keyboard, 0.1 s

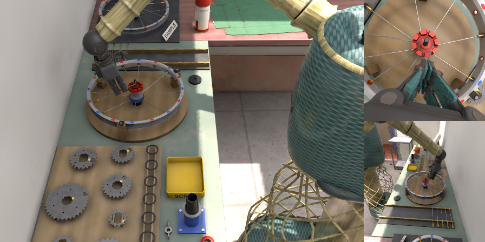R -236 1013 1156, 24 97 8, 31 0 -95, 1. Base. Camera 1130, 0 72 70, 100 0 0

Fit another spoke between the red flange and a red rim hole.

> x1
